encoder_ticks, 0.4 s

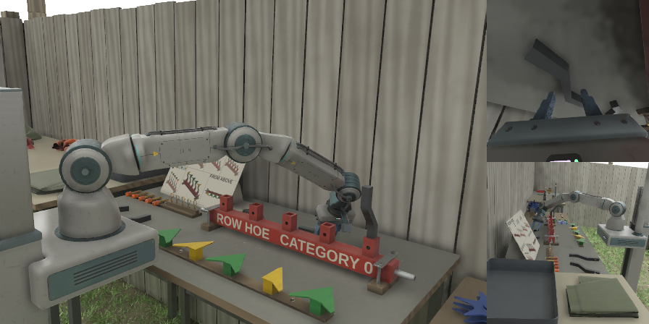R joints 33 78 -1 42 38 65 75, 714 -292 30, 32 44 -84, -81 59 1, 50. Torso joints 523. Base. Camera -464 -931 552, 75 63 -22, 65 -76 2
2429,2930,2036,2527,2484,2785,2897,50,523,0,0,2048

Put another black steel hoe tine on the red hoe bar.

2429,2951,2037,2511,2484,2780,2895,50,523,0,0,2048
